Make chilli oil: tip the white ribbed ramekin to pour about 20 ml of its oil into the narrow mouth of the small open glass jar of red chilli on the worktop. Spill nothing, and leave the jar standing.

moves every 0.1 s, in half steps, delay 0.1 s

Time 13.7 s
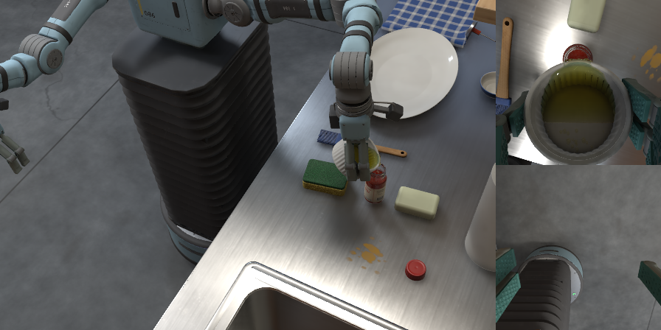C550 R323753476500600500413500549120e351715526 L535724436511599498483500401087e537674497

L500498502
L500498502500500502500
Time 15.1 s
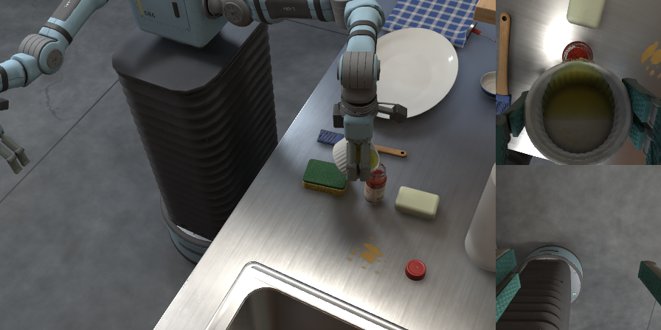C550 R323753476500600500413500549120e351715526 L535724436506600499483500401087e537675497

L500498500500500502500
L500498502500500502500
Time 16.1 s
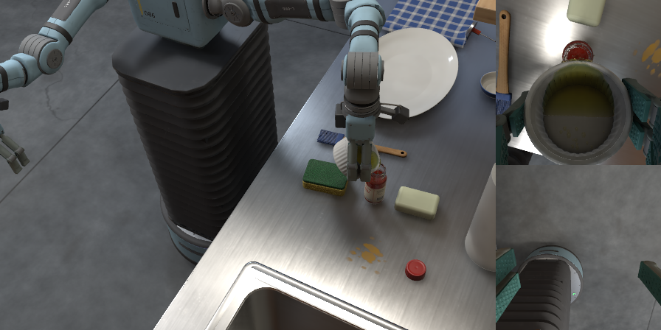C550 R323753476500600500413500549120e351715526 L535724436504600500483500401087e536674496

hold
hold
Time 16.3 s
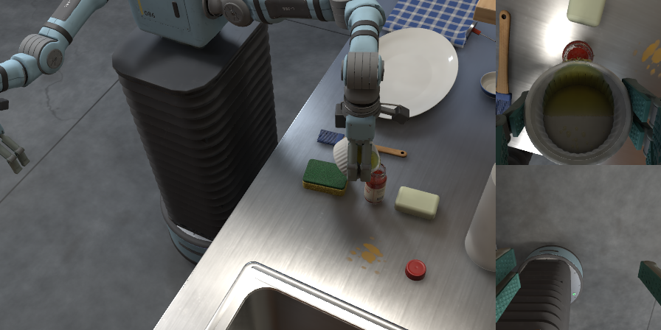C550 R323753476500600500413500549120e351715526 L535724436504600500483500401087e536674496

hold
hold
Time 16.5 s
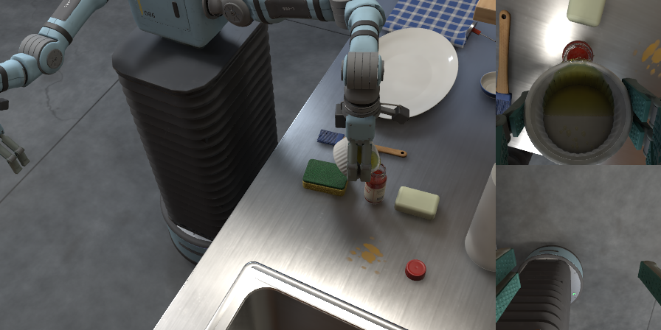C550 R323753476500600500413500549120e351715526 L535724436504600500483500401087e536674496

hold
hold
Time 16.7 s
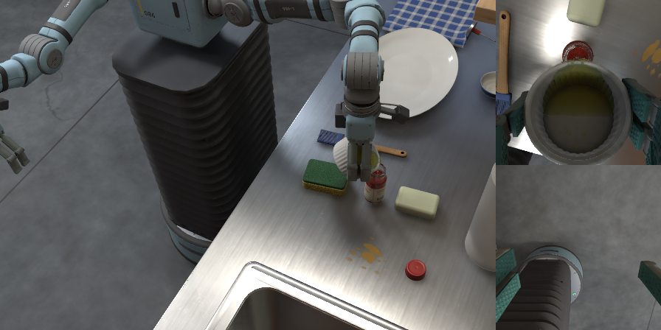C550 R323753476500600500413500549120e351715526 L535724436504600500483500401087e536674496

hold
L498498502500500502500
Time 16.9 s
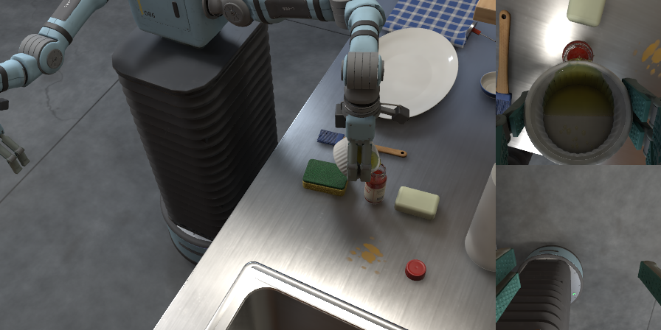C550 R323753476500600500413500549120e351715526 L535724436504600500483500401087e536674496

hold
L500496502500500504500
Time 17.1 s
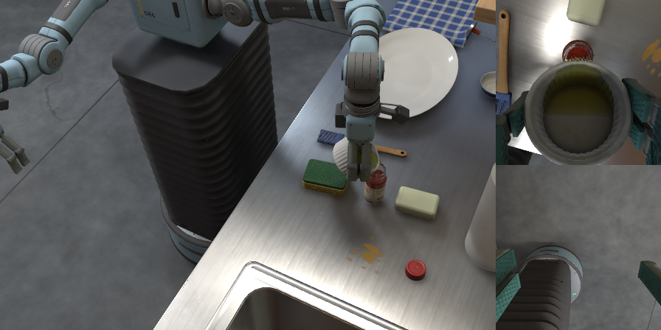C550 R323753476500600500413500549120e351715526 L535724436503600500483500401087e537674496

hold
L500498502
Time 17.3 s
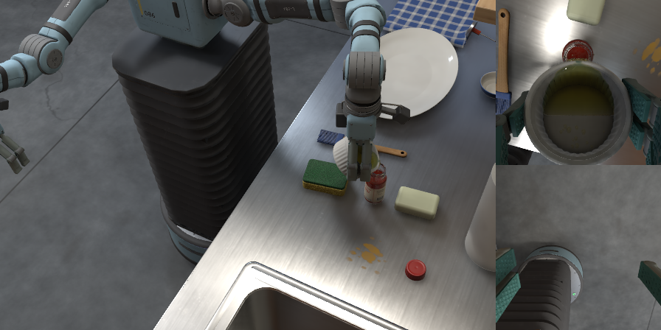C550 R323753476500600500413500549120e351715526 L535723437502600500483500401087e537675496

L500498502500500502500
hold
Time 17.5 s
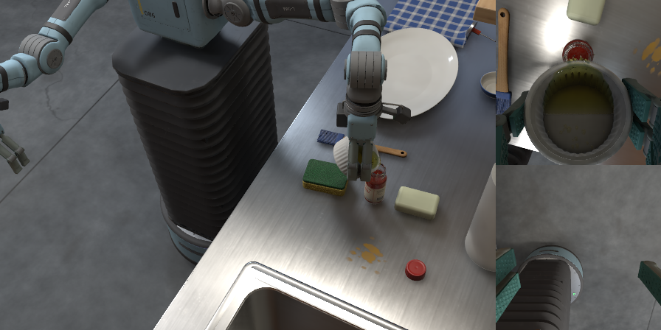C550 R323753476500600500413500549120e351715526 L535724437501600500483500401087e537675496

L500498502502500504500
hold
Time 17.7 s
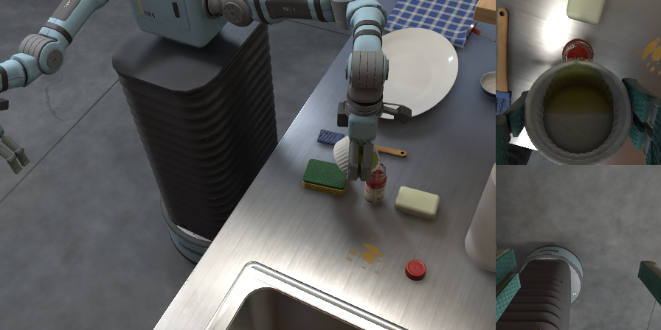C550 R323753476500600500413500549120e351715526 L535724437500600500483500401087e537675496

hold
L498498500500500502500
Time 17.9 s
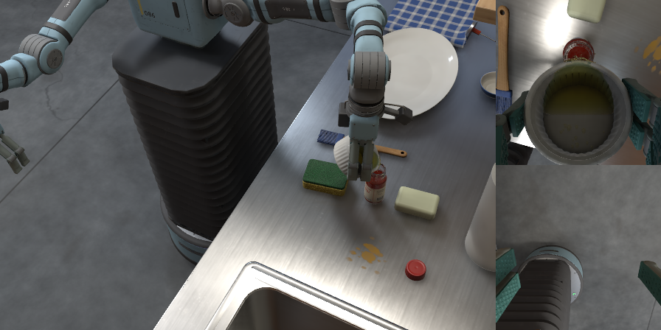C550 R323753476500600500413500549120e351715526 L535724437499600500483500401087e536675496

hold
L500498502500500504500
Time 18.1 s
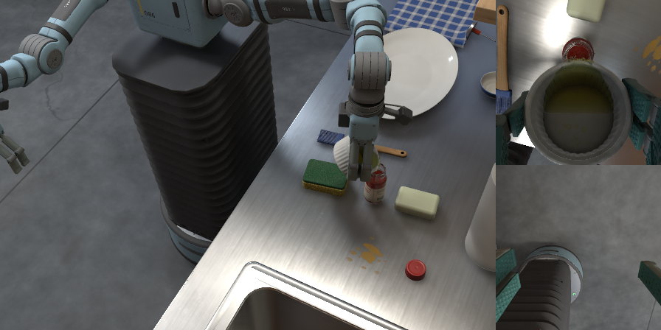C550 R323753476500600500413500549120e351715526 L535724437498600501483500401087e536674496

hold
L500496502500500504500
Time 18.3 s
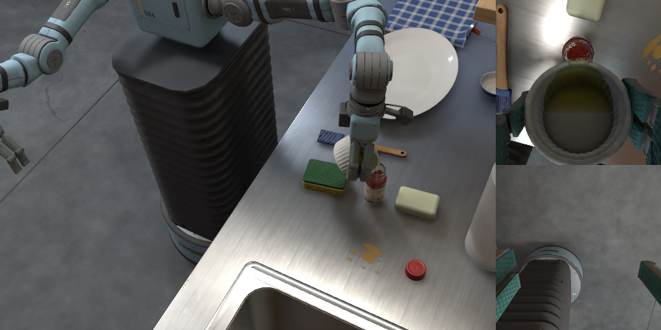C550 R323753476500600500413500549120e351715526 L535724437497600500483500401087e537675496

hold
L500498500502500502500
